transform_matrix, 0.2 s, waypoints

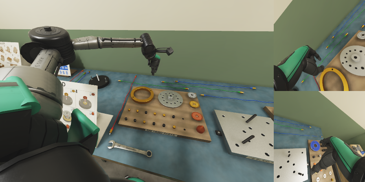R 665 -305 297, 1 1 -100, 99 -17 0, 96, tips 15 -12 123, 21 106 124, 4 106 125, -13 107 122, -28 104 102. L 591 313 191, 0 2 -100, -99 -17 0, 11, tips 15 -29 124, 15 -65 126, 7 -43 74, -10 -40 66, -22 -39 59. Base. Head 38 39. Camera 91 46 517, 58 49 -65, 62 -79 -3
right matrix: 0.167 0.986 0.006 0.665 0.986 -0.167 0.007 -0.305 0.008 0.005 -1.000 0.297; gripper: 0.096; thumb: 0.015 -0.012 0.123; index: 0.021 0.106 0.124; middle: 0.004 0.106 0.125; ring: -0.013 0.107 0.122; little: -0.028 0.104 0.102
left matrix: 0.166 -0.986 -0.005 0.591 -0.986 -0.166 0.016 0.313 -0.017 0.002 -1.000 0.191; gripper: 0.011; thumb: 0.015 -0.029 0.124; index: 0.015 -0.065 0.126; middle: 0.007 -0.043 0.074; ring: -0.010 -0.040 0.066; little: -0.022 -0.039 0.059
base: 0.000 0.000 0.000
head: 0.665 0.675

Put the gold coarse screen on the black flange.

right matrix: 0.166 0.986 0.009 0.662 0.986 -0.166 0.001 -0.299 0.002 0.009 -1.000 0.300
left matrix: 0.165 -0.986 -0.001 0.588 -0.986 -0.165 0.009 0.318 -0.009 0.000 -1.000 0.191; gripper: 0.010; index: 0.015 -0.064 0.126; little: -0.021 -0.039 0.059
base: -0.001 0.002 0.000
head: 0.664 0.676
